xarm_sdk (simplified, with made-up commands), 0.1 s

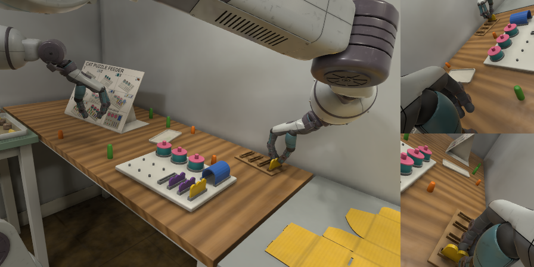R 741 -392 55, 3 7 -100, 33 94 7, 6, tips 21 43 153, 34 69 155, 9 71 155. L 482 277 135, 1 0 -100, -76 65 0, 30, tips 22 -33 153, 34 -83 155, 9 -84 154. Base. Camera -222 -571 473, 83 44 -35, 49 -87 8
right.set_servo_cartesian([741.0, -391.9, 54.7, 175.9, 0.4, 160.6])
right.set_gripper_position(44)
right.move_thumb(21.3, 43.3, 153.0)
right.move_index(34.1, 68.8, 154.6)
right.move_middle(9.2, 70.9, 154.6)
left.set_servo_cartesian([482.0, 277.2, 135.4, -179.8, 0.5, -130.3])
left.set_gripper_position(214)
left.move_thumb(21.8, -32.8, 153.4)
left.move_index(33.7, -82.8, 154.5)
left.move_middle(9.2, -83.7, 154.2)
base.move(0.0, 0.0, 0.0)

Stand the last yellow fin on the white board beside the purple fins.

right.set_servo_cartesian([740.7, -392.4, 54.5, 175.9, 0.4, 160.6])
right.set_gripper_position(0)
right.move_thumb(21.3, 47.3, 153.0)
right.move_index(34.0, 63.8, 154.6)
right.move_middle(9.2, 65.9, 154.6)
left.set_servo_cartesian([481.9, 277.0, 135.5, -179.8, 0.5, -130.3])
left.set_gripper_position(213)
left.move_thumb(21.8, -33.1, 153.3)
left.move_index(33.7, -82.6, 155.1)
left.move_middle(9.2, -83.8, 154.2)
base.move(-0.1, 0.0, 0.0)
